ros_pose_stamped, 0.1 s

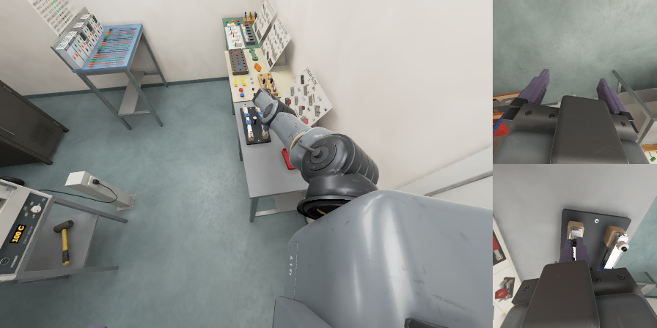R 208 -804 944, 0 0 -100, 77 64 0, 9. L 579 275 1051, 0 0 -100, 0 -100 0, 94. Base. Head -77 60. Camera 174 -65 1754, 11 -48 -87, -98 -22 0
right_pose: {position: {x: 0.2082, y: -0.8044, z: 0.9440}, orientation: {x: -0.426, y: -0.905, z: -0.001, w: 0.001}}
right_gripper: {position: 0.0090}
left_pose: {position: {x: 0.5789, y: 0.2754, z: 1.0514}, orientation: {x: -1.000, y: 0.000, z: 0.000, w: 0.000}}
left_gripper: {position: 0.0940}
base: {forward: 0.0000, left: 0.0000, turn_left: 0.000}
head: {pan: -1.350, tilt: 1.050}

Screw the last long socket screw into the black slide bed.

right_pose: {position: {x: 0.2085, y: -0.8051, z: 0.9451}, orientation: {x: -0.424, y: -0.906, z: -0.001, w: 0.001}}
right_gripper: {position: 0.0192}
left_pose: {position: {x: 0.5791, y: 0.2750, z: 1.0513}, orientation: {x: -1.000, y: 0.000, z: 0.000, w: 0.000}}
base: {forward: 0.0000, left: 0.0001, turn_left: 0.000}
head: {pan: -1.349, tilt: 1.051}
